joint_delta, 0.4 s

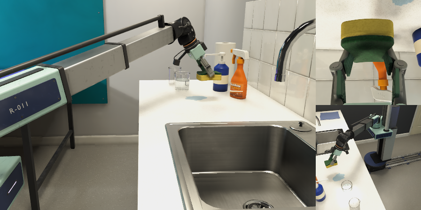R joints -49 101 220 261 -23 -75 42, 784 712 1045, 57 7 -82, -13 99 0, 48. Torso joints 555. Base. Camera 442 -538 1266, 9 96 -28, 100 -10 0

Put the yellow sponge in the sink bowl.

R500496500499500503501499 T527 B500500500
